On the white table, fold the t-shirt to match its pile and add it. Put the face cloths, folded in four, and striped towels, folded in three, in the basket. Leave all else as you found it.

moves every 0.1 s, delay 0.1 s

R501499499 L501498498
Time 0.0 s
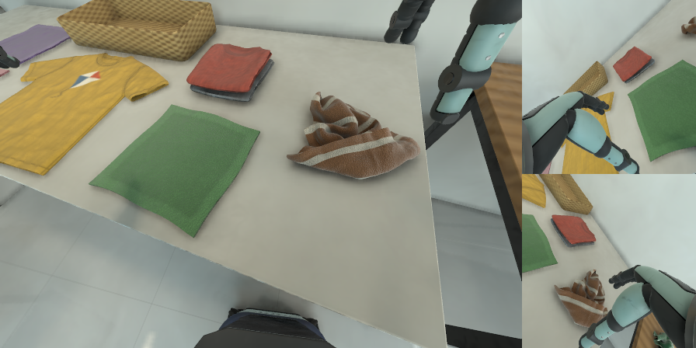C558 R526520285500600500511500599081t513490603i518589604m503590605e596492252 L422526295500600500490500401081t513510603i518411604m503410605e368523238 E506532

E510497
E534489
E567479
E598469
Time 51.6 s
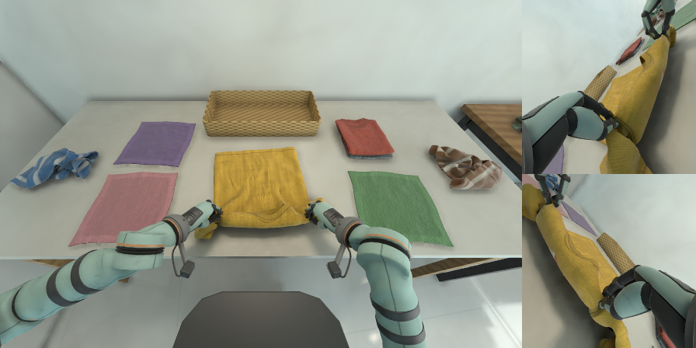C553 R533624302485595527456469584000t514538602i519546604m504544604e563624208 L468624302517595526450531419000t518455601i518447607m504468598e389607233 E500545

R504513485499497499500e518492481 L504513485e515513470
R504512486500497500500e528491483 L503512486e505503479
R502510487500497500500e528491486 L502510488e502501485
R501507490e518493490 L501507490e501500489
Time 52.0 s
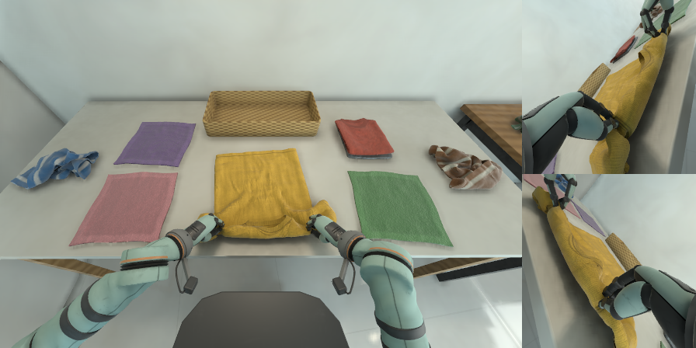C553 R534630296485596526452471582000t514538602i519546604m504544604e571621200 L468630296516596525449530419000t518455601i518447607m504468598e392611222 E500545

R501505494500499500500 L501505493e500500493
R500502497
hold
hold
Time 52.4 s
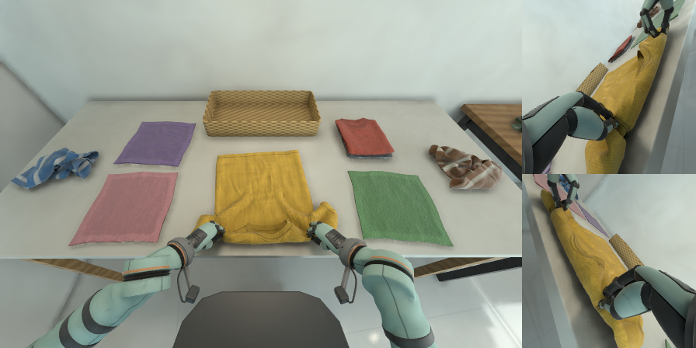C553 R534632293485596525451471582000t514538602i519546604m504544604e573619198 L469632294516595525449530419000t518455601i518447607m504468598e392611220 E500545

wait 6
Rt506538471i497472482m500487492 L500498499t502468473i497538478m500501500
R501497499t503526485i498481490m500492496 Lt499480486i498529486m500496502
Rt500502499i499498499m499503500 L500497499t496505500i499510496m499485506
R500497499t499492502i499502501m499504501 Lt494512504i500507499m499486507
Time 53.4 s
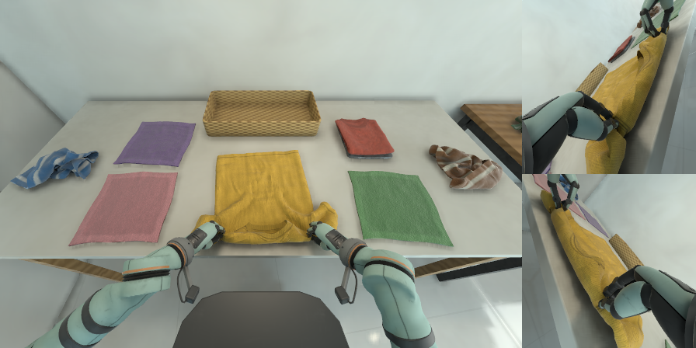C553 R535631293485596525451471582000t514538603i518547605m503545604e574619198 L469631294516595525449530419000t518456601i518447607m504465600e392611220 E500545

R500497499t499485502i500509501m500510502 L500497499t494519504i500501498m499481506
R500497500t499489501i500504500m500505501 L500497500t493516503i500504498m499487504
R500497500t499490501i500507500m500507501 L501497500t495516500i500496498m500488501e511506491
R500497499t500498500i500501500m500501500e495500499 L501497499t499503500i500498500m500499500e522512481
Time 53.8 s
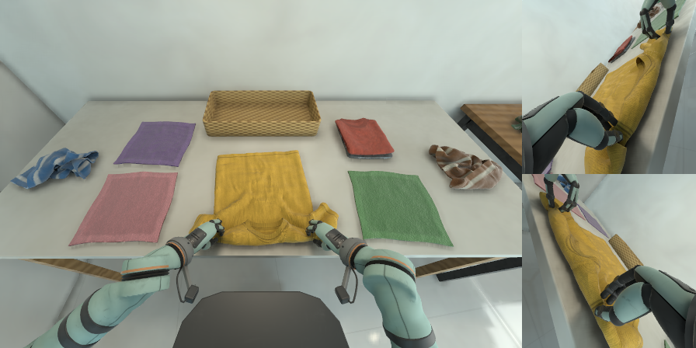C553 R534631293485596525451471582015t512525604i518553605m503553605e574620199 L469631294516596525449530419015t511475605i518450605m503446606e394612219 E500545

R500497499t500495500i500506500m500506500e469503495 L500496499t501504500i500493501m500497499e529515477
Rt500499500i500502500m500501500e443504494 Lt502501500m500499499e534515476
R500497499t500493500i500507500m500506500e438500497 L500497499t501507500i500491500m500493500e540514475
Rt500498500i500502500m500502500e447497500 Lt500501500i500498500m500499500e545512476
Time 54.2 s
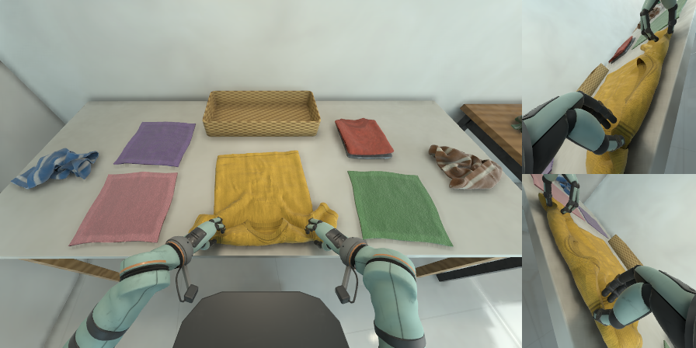C553 R534630294485596525451470582024t512521605i518558606m503557606e554620197 L469630294516595525449530419024t513479605i518443605m503442605e409618209 E500545

Rt500493500i500506500m500507500e469497502 L500497499t500505500i500494500m500495500e550510478
Rt500492500i500508500m500508500 Lt500508500i500492500m500492500e551507481
Li500492500
Le511501497
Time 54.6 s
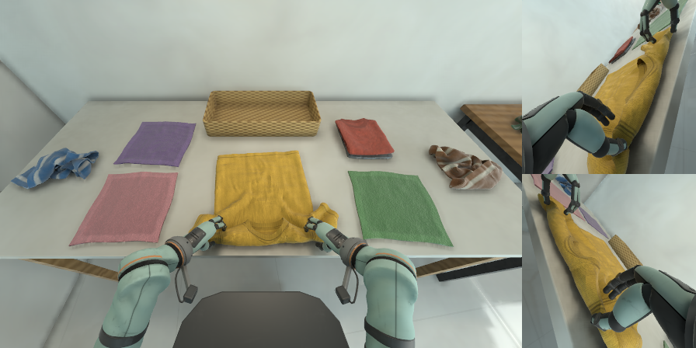C553 R534630293485596525451471582040t512513605i518566606m503566606e546620197 L469630294516595525449530419040t512487605i518434605m503434605e426621201 E500545

hold
hold
hold
hold
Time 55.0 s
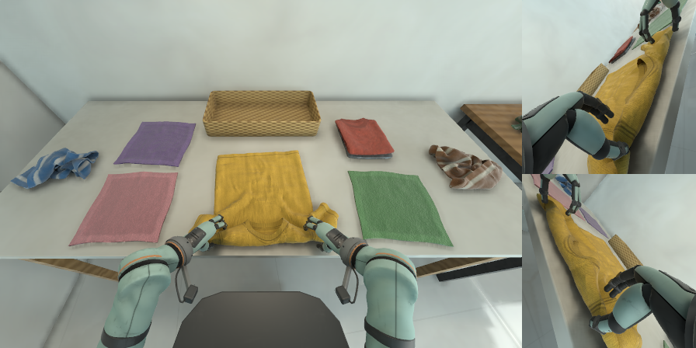C553 R534630293485596525451471582043t512512604i518567606m503567606e546620197 L469630294516595525449530419043t512488605i518433605m503433605e428621201 E500545

R500499500
hold
R500499500
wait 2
R501499500 L500498500
R501499501 L500498501 B499500500
R500499503 L500499503 B497500500
R500499504 L500499504 B495500500
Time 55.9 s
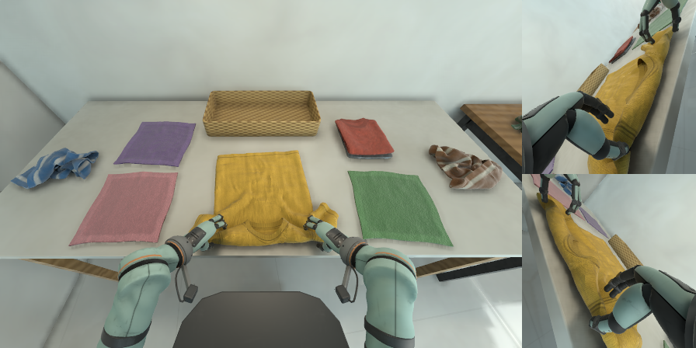C553 R535630294485596525451471582043t512512604i518567606m503567606e546620198 L469629294516595525449530419043t512488605i518433605m503433605e427621201 E500545

R500498505 L500498505 B493500500
R500498507 L500498507 B492500500
R500498509 L500498509 B491500500
R500499510 L500498510 B489500500
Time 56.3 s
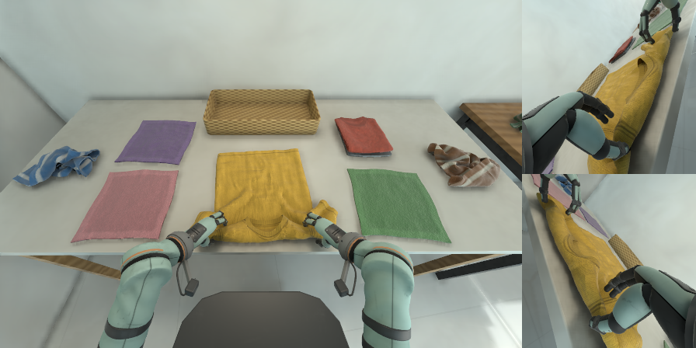C553 R535630297485596525451471582043t512512604i518567606m503567606e547622202 L469629298516595525449530419043t512488605i518433605m503433605e427623206 E500545

R500499511e498504513 L500499511 B488500500
R500498511e498504515 L500498512 B487500500
R500498513e500504516 L500498513 B486500500
R500498514e501503516 L501498513 B485500500
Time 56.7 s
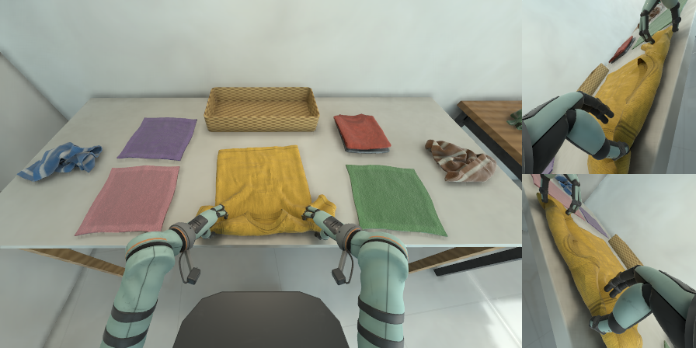C553 R534630303485596525451471582043t512512604i518567606m503567606e547624208 L469629303516595525449530419043t512488605i518433605m503433605e427624212 E500545

R500498514e501503516 L501498514 B485500500
R501498514e501503517 L500499514 B485500500
R501499515 L500499515 B484500500
R500498515 L500498516 B484500500
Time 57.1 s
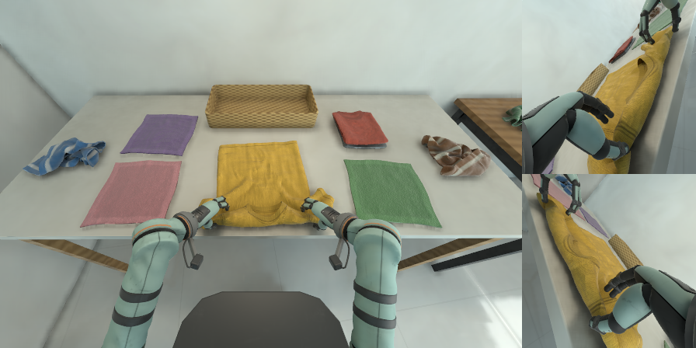C553 R535630310485596525451471582043t512512604i518567606m503567606e548625215 L469630310516595525449530419043t512489605i518433605m503433605e428625219 E500545

R500498515 L500498515 B484500500
R500498515 L500498514 B484500500
R500498515 L500498514 B484500500
R500499514 L500498514e505501514 B485500500
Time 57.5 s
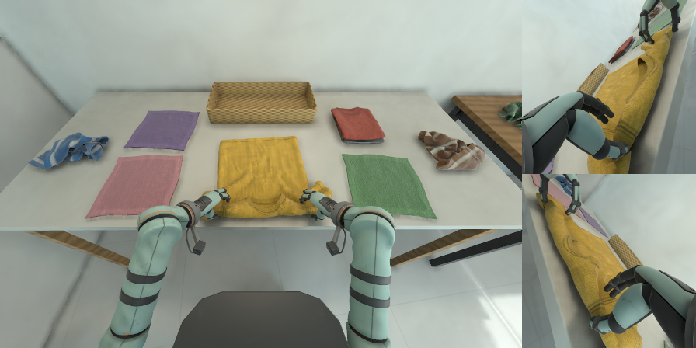C553 R535630316485596525451471582043t512512604i518567606m503567606e548626222 L469630316516596525449530419043t512489605i518433605m503433605e428626225 E500545

R500499513 L500498514e505500513 B486500500
R500498512 L500499513e501500513 B487500500
R500498511 L500499511 B488500500
R500499510 L500499510 B489500500
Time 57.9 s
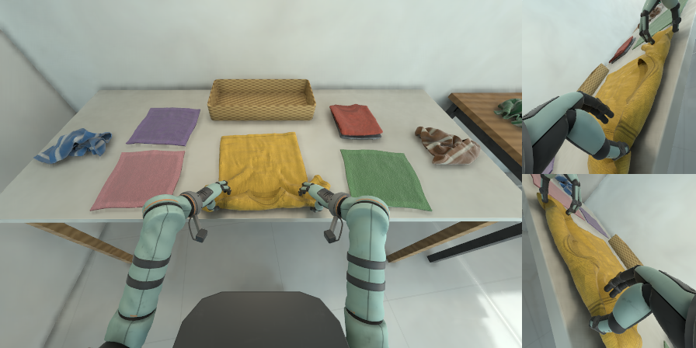C553 R534630322485596525451471582043t512512604i518567606m503567606e549626228 L469630323516595525449530419043t512489605i518433605m503433605e429626231 E500545

R500498509 L500498509 B490500500
R501498508 L500498507 B491500500
R501499506e498499507 L500498506 B492500500
R500499505 L500498505 B494500500
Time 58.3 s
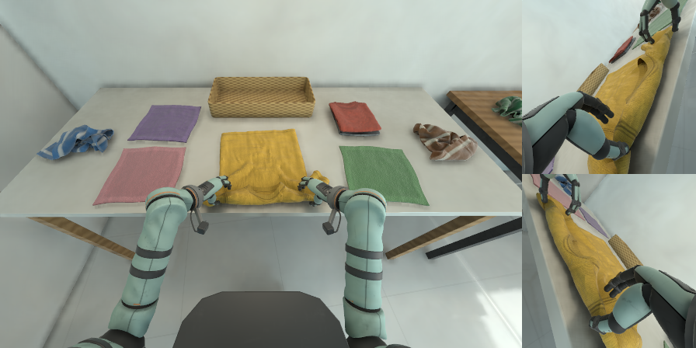C553 R535630327485596525451471582043t512512604i518567606m503567606e550626233 L469629327516595525449530419043t512489605i518433605m503433605e429626236 E500545

R500498503 L500499503 B496500500
R500499502 L500499502
hold
hold
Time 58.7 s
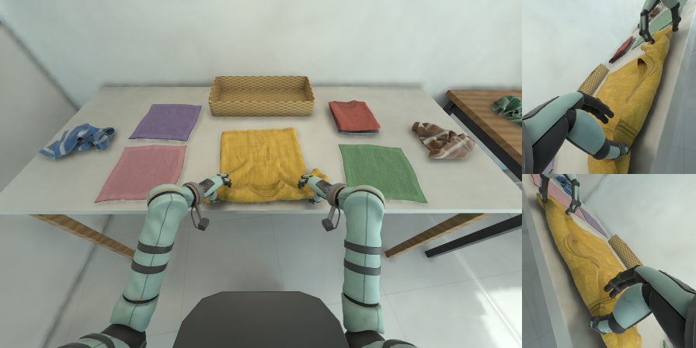C553 R535630329485596525451471582043t512512604i518567606m503567606e550626234 L469629329516595525449530419043t512489605i518433605m503433605e429625237 E500545

hold
hold
R500496499499500499500t500498500i500501500m500502500e504500504 L500496499499500501500t500502500i500499500m500498500e497499505
R500493500497501499500e507500508 L501494500497499501500i500498500e494498510
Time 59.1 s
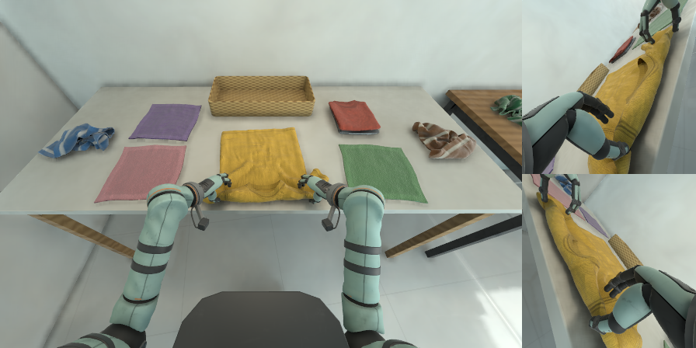C553 R535630328485596525451471582043t512512604i518568606m503567606e550626234 L469629329515596525449529419043t512489605i518433605m503433605e428625238 E500545

R499491502496502498500t500496500i500503500m500504500e507499513 L502492502496498502500t500504500i500496500m500496500e495497515
R498489503495502497500t500498500i500502500m500502500e506498517 L502490503494498503500t500502500i500498500m500498500e496496520
R498487503493503496500t501495500i500506500m500505500e507497521 L502488503493497504500t500505500i500495500m500495500e495494525
R498486503492503496500t501498500i500502500m500502500e509496524 L503488503492497505500t500502500i500498500m500498500e494492528
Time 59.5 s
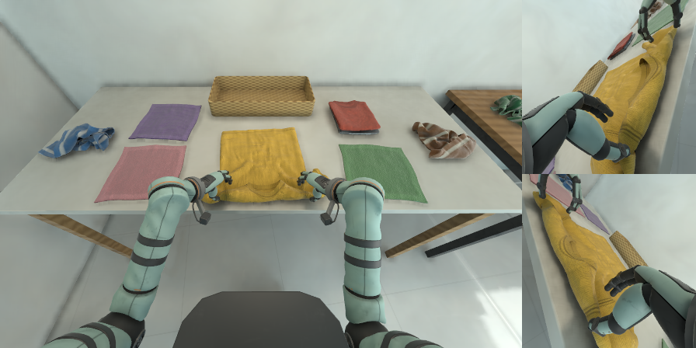C553 R534627329489597520452477585049t512509605i518570606m503570606e552625239 L469627329512597519450523416049t512492605i518430605m503430605e426624243 E500545

R496488503492503496500t500493500i500506500m500506500e510495525 L504489504492497505500t500507500i500494500m501494500e499492528
R495490504492503496500t500497500i500502500m500502500e510494525 L505491504492497504500t500503500i500497500m501498500e502492527
R496492504492503496500t500493500i500507500m500507500e509493525 L506493504492497504500t500507500i500493500m500493500e505492525
R495495504492503496500t500497500i500503500m500503500e507492523 L506495505492497505500t500503500i500497500m500497500e505491524
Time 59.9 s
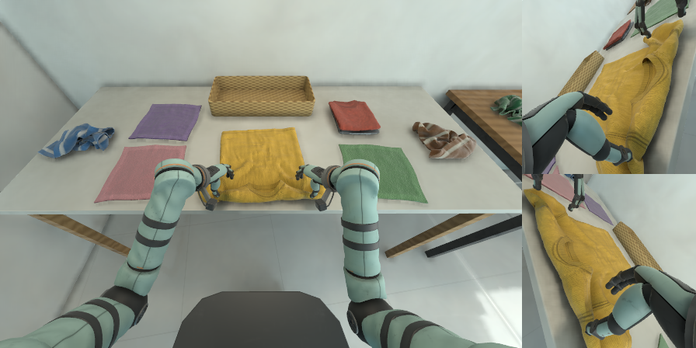C553 R533622331497600506455493589059t513503605i518575606m503575606e557623252 L471622331503600506454507412060t512497605i518424606m504425605e426620257 E500545

R493497505492504496500t500494500i500506500m500506500e505491522 L508497505492496504500t500506500i500495500m500494500e507490522
R491498506492504496500i500503500e504491522 L509498505492495503500e506490522
R490500507492505497500t500496500i500504500m501504500e503491522 L511499506492495503500t500504500i500496500m500496500e504488523
R488501507492505497500t500497500i500503500m501503500e501490521 L512501508492495503500t500503500i500497500m500497500e504487524
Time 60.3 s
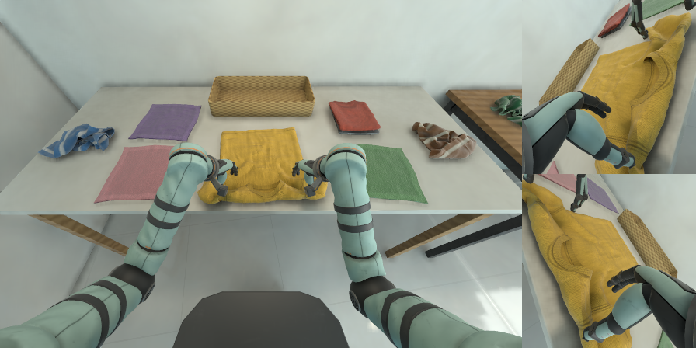C553 R529622333503600493461507592072t513497605i518582606m503582606e559619261 L474622333497600493460493409072t512503605i518418606m504418606e429615267 E500545

R488502507492505497500e501489520 L512502507492495503500e508488520
R489503506493505497500t500498500i500502500m500502500e501490519 L511503506493495503500t501502500i500498500m500498500e508489518
R492503504493505498500e500491515 L509503504493496503500e505490515
R495505502494504498500e501493511 L505505502494496502500e502492511
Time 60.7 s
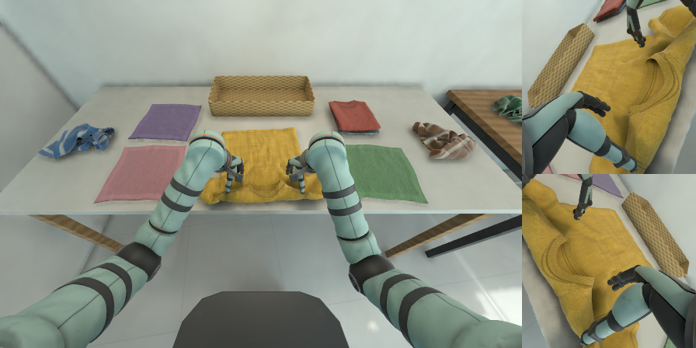C553 R525624336506598481469520593079t512494604i518585605m504584606e559615269 L479624336493598481468480408079t513507604i518415605m504416606e432610275 E500545

R497511500497502499500m500501499e510496506 L502511500e498497503
R499516499e518498502 L500516499499499500500
R500514499e517498501 L500514499
R501510499e512498501 L500510499
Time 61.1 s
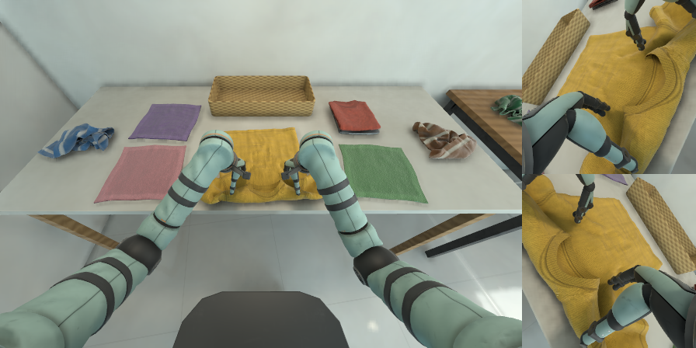C553 R524630336507597476472525593079t512493604i518585605m504585605e565613270 L480630336492597476471475408079t513507604i518414605m504415606e431610275 E500545

R501505499e507499500 L500505499
hold
hold
hold
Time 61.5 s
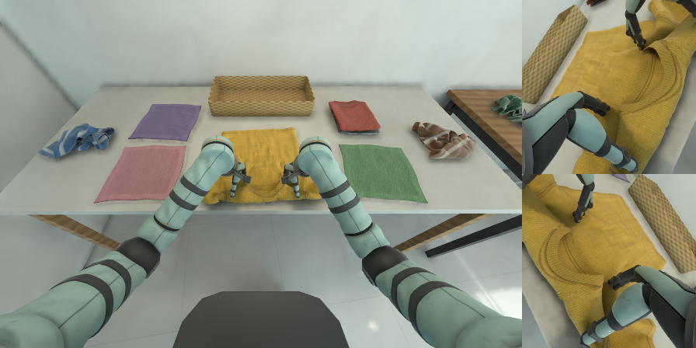C553 R524632336507597476472525593079t512493604i518585605m504585605e566613270 L480632337493597476471475408079t513507604i518414605m504415606e430611274 E500545

hold
hold
R499498498
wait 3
R500499497 L500499497
R500499494 L500499494
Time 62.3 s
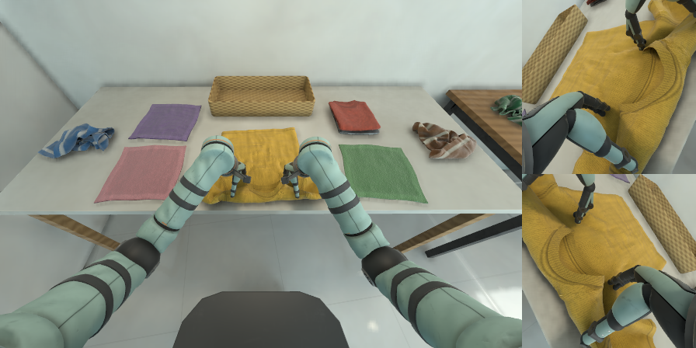C553 R524632336507597476472524593079t512493604i518585605m504585605e566614270 L480632337493597476471475408079t513507604i518414605m504415606e430611274 E500545

R500499491 L500499490
R500499488 L500499487
R501499485 L499500485
R501500484 L499500484
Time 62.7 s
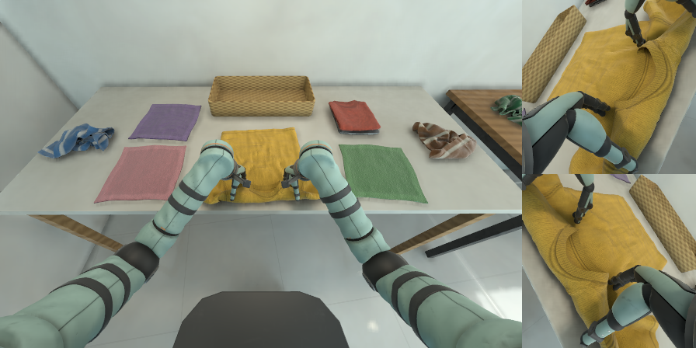C553 R524632333507597477472524593079t512493604i518585605m504585605e567615267 L480632333493597476471475408079t513507604i518414605m504415606e430612272 E500545

R501499483 L499499483
R501498483 L499498483
R501496484e507502495 L499496483
R501495484e513499499 L498494484
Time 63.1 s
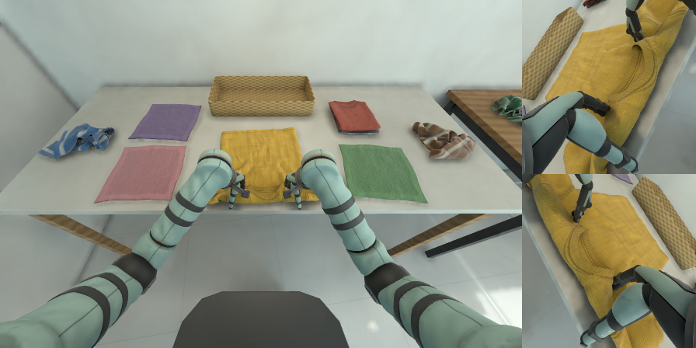C553 R524632325507597477472524593079t512493604i518585605m504585605e569618262 L479632325493597477471475408080t513507604i518414605m504415606e429616266 E500545

R502494484e509500497 L498494484
R502494484e503502493 L499494484
R501495483 L499495483
R501496483 L498496483
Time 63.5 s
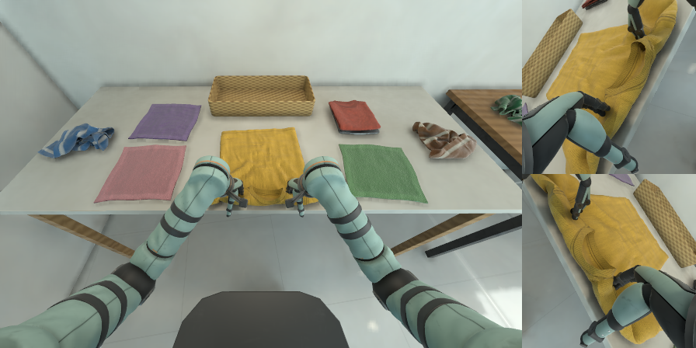C553 R525631319507597477472524593079t512493604i518585605m504585605e571618259 L479631319493597477471475408080t513507604i518414605m504415606e429618262 E500545

R502497483 L498497483
R502497483 L498498483
R502498483 L497498483
R503499483 L497498484
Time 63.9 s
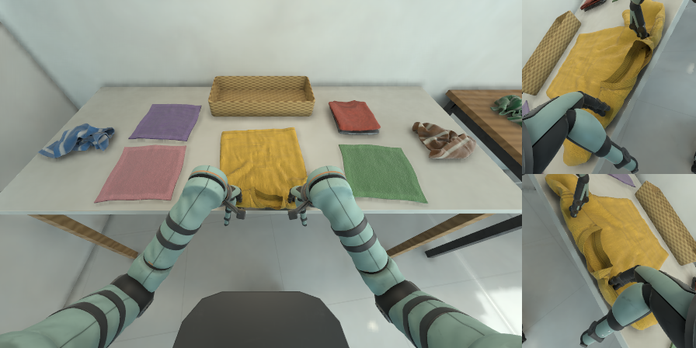C553 R526630312507597477472524593079t512493604i518585605m504585605e572620254 L478630312493597477471475408080t513507604i518414605m504415606e428620257 E500545

R503499484 L497499484
R504499484 L496500484
R504500486 L495500485
R504501487 L496500487
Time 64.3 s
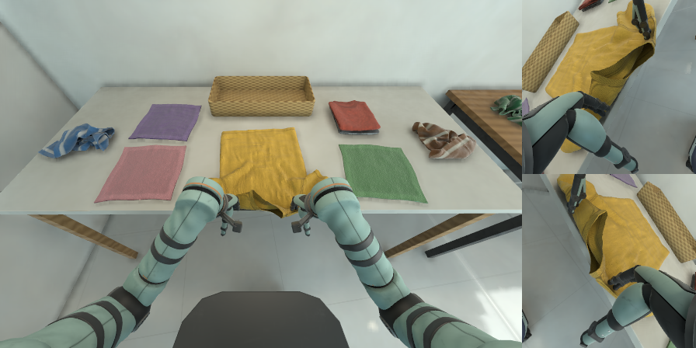C553 R527630305507597477472524593079t512493604i518585605m504585605e573622249 L476630305493597477470475408080t513507604i518414605m504415606e427622252 E500545

R503500490 L497500491
R502499493 L498500494
L499499496
hold
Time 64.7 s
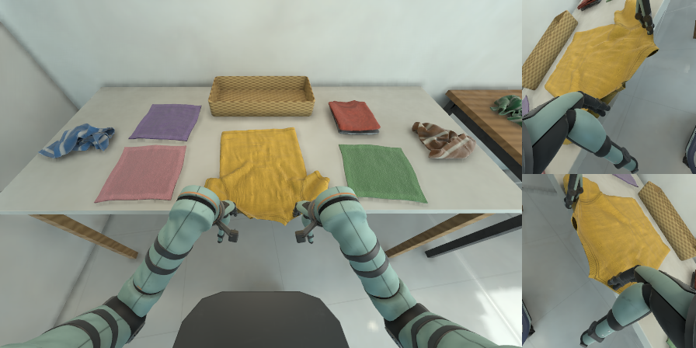C553 R528630301507597477472524593079t512493604i518585605m504585605e574623245 L475630301493597476471475408080t513507604i518414605m504415606e426623248 E500545

hold
R500499499
hold
R500498499t500502500i500499500m500498500 Lt500498500i500501500m500501500
R501493501501500500500t500504501 L498494500502500500500t500495501
R503488502502500500500t500515503i499493502m500494501 L497487502503500500500t500484502i499508502m500505500
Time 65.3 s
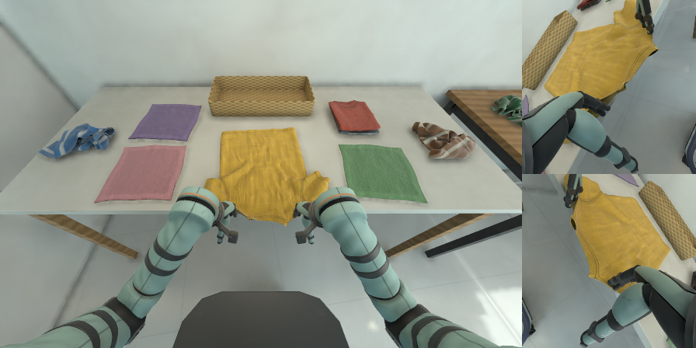C553 R528630300507597477472524593077t513495605i518584606m504585605e574623245 L475630301493597477470475408077t513506605i518415606m504416606e426623248 E500545

R505481504503500500500t500503500i500500499m500496500 L495480503504500499500t500497500i500503500m500504500
R507475506505500501500i500499499m500495500 L493475505505500498500t500499499i500502499m500504500e498496512
R510472507506499502500i500497498m500495500e514491519 L490472508505500499500t500502499i500505499m500505500e490492520
R512471507505498502500t500499499i500499499m500495500e532483527 L488470510505501499500t500499499i500505498e480486527
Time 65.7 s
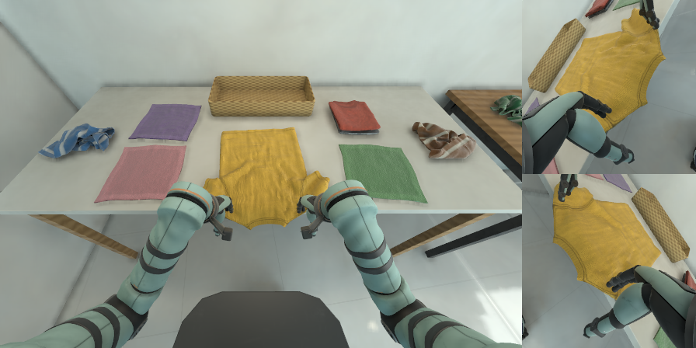C553 R531623303506598481472520594066t513501606i518580606m504580605e573622248 L473623303494598482470481406066t513499605i518420607m504420606e426622251 E500545

R514471508504494501500t500502499i500497499m500496500e540475529 L488471513504503498500t500497500i500501499m500505500e469479532
R515472508503491501500i500495500m500496500e542471525 L488473514503505499500t500496500i500503500m500505500e464473533
R517473507502490502500t500503500e540470519 L487473516502505499500t500496500i500504500m500501499e465470530
R518474506502489502500t500505500i500495500m500496500e531475512 L486474517502505499500t500484499i500512500m500504499e468469525
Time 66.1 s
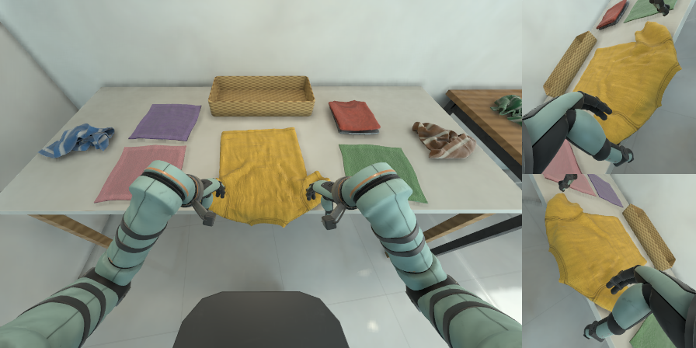C553 R537609307505599489462512591060t513501604i518574605m504574605e593609261 L467609310495599489465488407058t513496605i518425606m504426605e410610267 E500545

R519475506502489502500t500505500e520483507 L486475519503506499500t499500500i500501500m500502500e472470520
R520476507502490502500t500504500i500497500m500497500e513488504 L486475521503505498500t500498500i500502500m500504501e481477515
R521477507502490501500t500505500i500498500e511490502 L485476523502505498500t500502500e493486511
R523478506502490501500t500509500i500493500m500497500e510490501 L485478524502505499500t500498500i500502500m500502500e500491510
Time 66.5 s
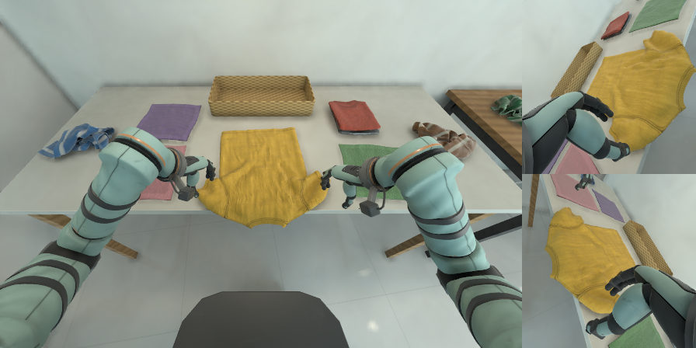C553 R545600310504600492448509585052t513506605i518570605m504570605e600604263 L461600318497600493458492409049t513491605i518430606m504429605e402600273 E500545

R525480506502490501500t501526496i500483498m500491499 L485480525503505499500t500496500i500503500m500502500e503493510
R525481506502489502500t500502500i500497500m500496500 L484480527503505499500t501484498i500510499m500506499e505494510
R526482506502490502500t500503500i500499500m500497500 L483482530503505499500t500499500i500501500m500501500e508494511
R527483505502490501500t499493501i500505501 L483484531503505499500t501487498i500509499m500507499e509494512
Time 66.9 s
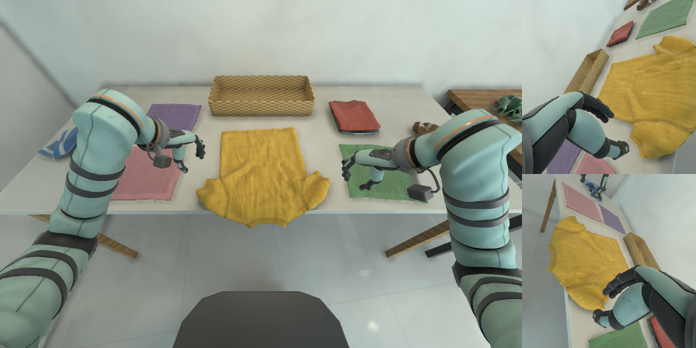C553 R557590313502600496433504574030t513520604i518561605m504564605e605599262 L453590332498600496450496413034t513482604i518437605m504434605e403596279 E500545

R526486504502491500500 L484487529503505500500t499504500i500499500m500502500e510494512
R523489504502492501500i500501500 L486489525502504500500m500502500e510495511
R518492502502494501500t500499500 L489492519502503500500i500497500
R512495501501496500500 L492494513
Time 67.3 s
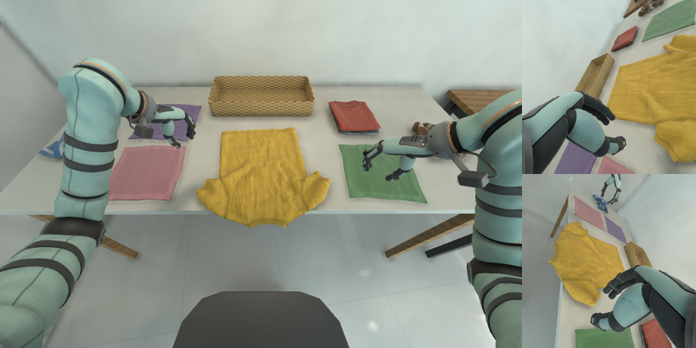C553 R568585316500600499424500565035t512516604i518563605m504564605e609596261 L447585344500600499444499417034t513483604i518437605m504437605e407593284 E500545

R506497500 L496496507t500501500
L499498501501500500500
hold
R499498499
